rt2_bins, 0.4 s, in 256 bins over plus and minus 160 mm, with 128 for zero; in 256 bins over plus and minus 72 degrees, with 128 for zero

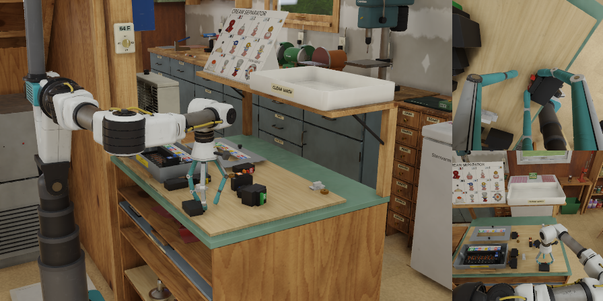R 385 -406 904, 0 0 -100, -100 8 0, 48, tips 0 -30 200, 27 15 200, -27 14 200. Base. Camera -300 -1802 1558, 46 84 -30, 88 -48 -1

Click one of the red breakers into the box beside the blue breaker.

0 127 128 129 128 128 128 212 128 132 127 123 125 127 133 126 127 128 128 128
